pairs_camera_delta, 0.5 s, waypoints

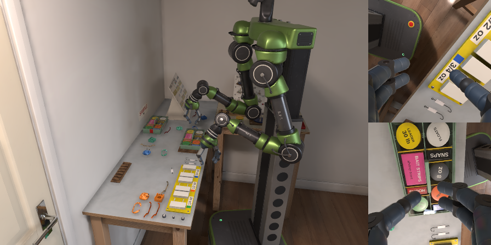R 57 -7 1767, 7 91 41, 98 2 -20, 21, tips 0 -20 146, 12 19 146, -12 19 146. L 127 201 1449, 1 91 42, -95 14 -29, 52, tips 0 35 145, 12 -34 147, -12 -34 147. Base. Camera 893, -1 -91 -42

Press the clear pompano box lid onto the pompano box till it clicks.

done
